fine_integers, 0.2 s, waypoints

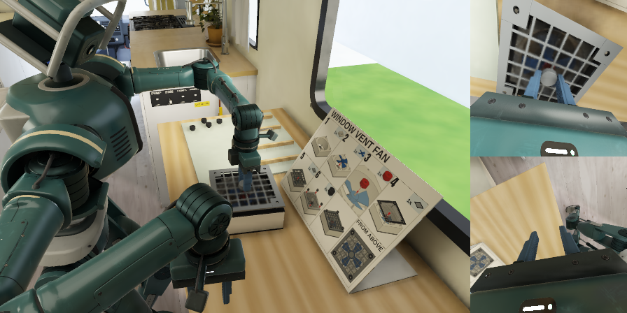R 294 -397 1028, 0 2 -100, -100 2 0, 43. L 430 -20 965, -1 0 -100, 13 -99 0, 30. Base. Camera 281 -722 1543, 14 81 -56, 99 -17 0
29410,-39708,102815,-21932,22304,215,4253,43012,-2019,96482,31314,2047,-167,2997,0,0,0

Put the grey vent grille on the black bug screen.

29403,-39744,102795,-21931,22303,215,4253,43012,-2019,95882,31359,2180,9,1922,0,0,0
